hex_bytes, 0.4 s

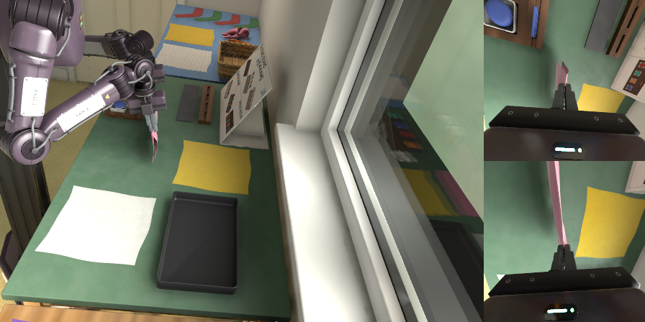R -175 706 1021, 20 98 4, 96 -20 17, 2. L -207 707 1199, 21 98 4, 96 -21 17, 2. Base. Camera 846, 10 61 78, 99 -16 0

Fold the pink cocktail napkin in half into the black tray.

8C49AC7BD74482B74FFFF8B19377A574D835755FFF800800800
